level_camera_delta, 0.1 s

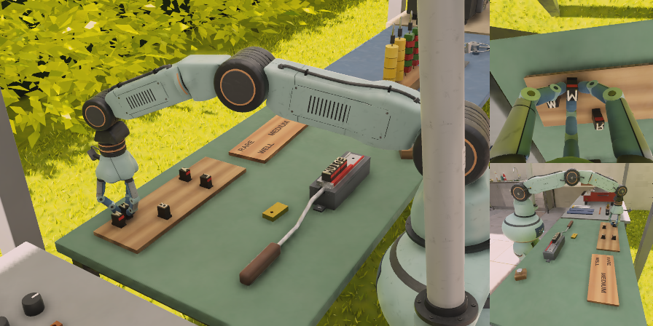R -322 705 1109, 1 100 1, 94 -1 33, 20, tips 0 -17 147, 17 10 147, -15 9 147. Base. Camera 745, -3 48 88, 100 5 0

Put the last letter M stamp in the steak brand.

R500500500500500500483t500507497i492495495m509495496 B500500500
